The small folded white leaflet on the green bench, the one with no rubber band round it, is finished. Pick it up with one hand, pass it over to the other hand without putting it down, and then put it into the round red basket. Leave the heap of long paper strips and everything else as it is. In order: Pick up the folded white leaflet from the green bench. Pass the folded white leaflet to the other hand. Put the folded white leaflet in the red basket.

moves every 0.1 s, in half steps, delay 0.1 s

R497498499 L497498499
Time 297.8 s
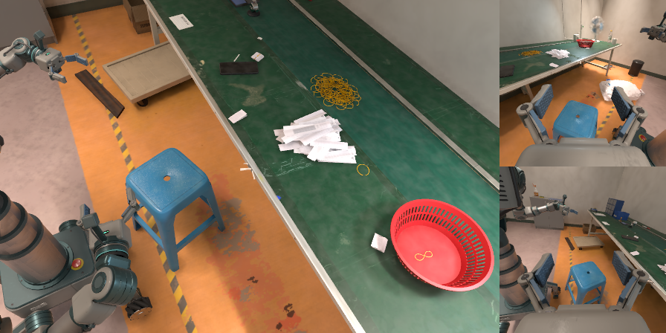C553 R421676362469507595593482532096e377712280 L357694499591507459459498409096e248711473

B501498501
B503491505
L501496497 B505482511
B507474516
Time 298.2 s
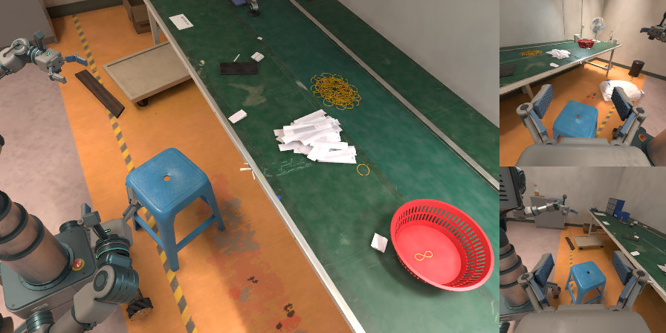C553 R423676362468508594593481533096e379712279 L356694499591507460460498408096e248711472

B510466521
B513457525
B515451529
B517447533
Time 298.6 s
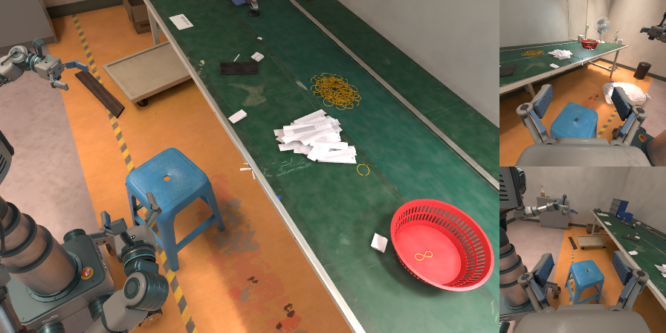C553 R436676357462507592590482539096e395712273 L361694489594507466466498406096e254711458

B519442536
B521438538
B522435540
B522434541
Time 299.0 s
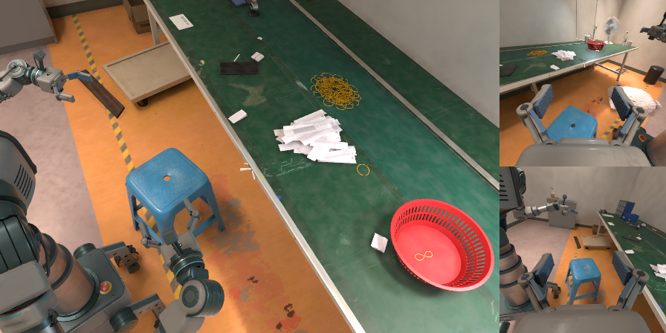C553 R459676352452507587585481549096e426712264 L370694476597507477477498403096e265711433

R501498497 B522434541
B521434541
B521436540
B520439537
